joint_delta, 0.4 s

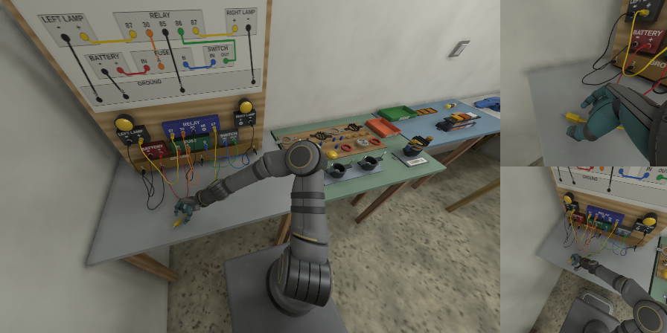R joints 28 55 61 120 52 5 -66, 372 324 38, -41 53 -75, 79 61 0, 25, tips 13 13 104, 13 66 105, 6 36 62. Torso joints 518. Base. Head -15 48. Camera 16 139 669, 65 -17 -74, -26 -97 0

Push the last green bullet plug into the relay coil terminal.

R472549496472490481489491t500506500i500494500m500500500 B500500500 E500500
